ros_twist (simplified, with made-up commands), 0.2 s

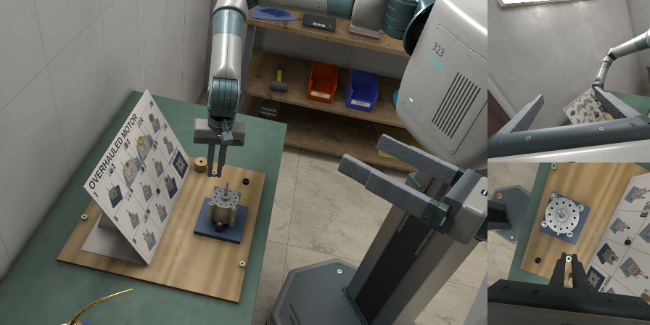R 511 -258 933, 0 0 -100, 95 -30 0, 14. L 460 189 1391, 48 -87 -7, -85 -45 -27, 128. Base. Camera 840 540 1783, -34 -65 -68, -93 35 13

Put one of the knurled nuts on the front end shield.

right_twist: {linear: {x: 0.009, y: 0.052, z: 0.047}, angular: {x: 0.00, y: 0.00, z: 1.95}}
right_gripper: {position: 0.000}
left_twist: {linear: {x: 0.000, y: 0.000, z: 0.000}, angular: {x: 0.00, y: 0.00, z: 0.00}}
left_gripper: {position: 0.128}
cmd_vel: {linear: {x: 0.000, y: 0.000}, angular: {z: 0.00}}
